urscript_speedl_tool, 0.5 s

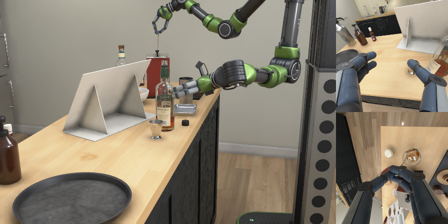R -67 239 2432, -42 91 3, 90 42 -7, 0, tips 0 -4 144, 12 4 146, -12 3 146. L 26 365 1430, -94 34 9, 18 26 95, 68, tips 0 43 145, 12 -42 147, -12 -42 146. Base. Camera 1491, 0 29 96, 100 1 0

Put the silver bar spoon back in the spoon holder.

speedl(in_tool([-0.005, -0.014, 0.008, 0.00, 0.00, 0.00]), a=5) # right
rq_move(255) # right
set_thumb([0.000, 0.000, 0.000]) # right
set_index([0.000, 0.000, 0.000]) # right
set_middle([0.000, 0.000, 0.000]) # right
speedl(in_tool([0.000, 0.000, 0.000, 0.00, 0.00, 0.00]), a=5) # left
rq_move(118) # left
set_thumb([0.000, 0.000, 0.000]) # left
set_index([0.000, 0.000, 0.000]) # left
set_middle([0.000, 0.000, 0.000]) # left
set_base([0.000, 0.000, 0.000])
